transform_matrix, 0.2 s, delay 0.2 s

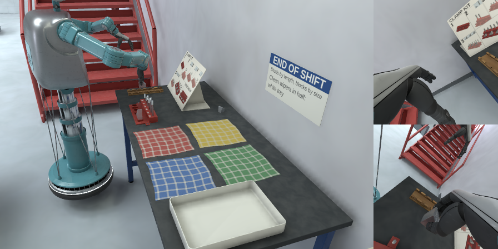R 430 -254 129, 0 0 -100, 42 91 0, 20, tips 15 29 124, 21 62 125, 4 64 124. L 473 98 249, 0 0 -100, -100 0 0, 96, tips 15 12 123, 21 -106 124, 4 -106 125. Base. Camera -324 -1927 834, 49 72 -49, 84 -55 2
right matrix: -0.908 0.419 0.000 0.430 0.419 0.908 -0.002 -0.254 -0.001 -0.002 -1.000 0.129; gripper: 0.020; thumb: 0.015 0.029 0.124; index: 0.021 0.062 0.125; middle: 0.004 0.064 0.124
left matrix: 0.001 -1.000 0.000 0.473 -1.000 -0.001 0.000 0.098 0.000 0.000 -1.000 0.249; gripper: 0.096; thumb: 0.015 0.012 0.123; index: 0.021 -0.106 0.124; middle: 0.004 -0.106 0.125
base: 0.000 0.000 0.000

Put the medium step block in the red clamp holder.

right matrix: -0.987 0.160 0.003 0.407 0.160 0.987 -0.001 -0.270 -0.003 0.000 -1.000 0.131; gripper: 0.005; thumb: 0.017 0.052 0.117; index: 0.020 0.047 0.120; middle: 0.004 0.057 0.122
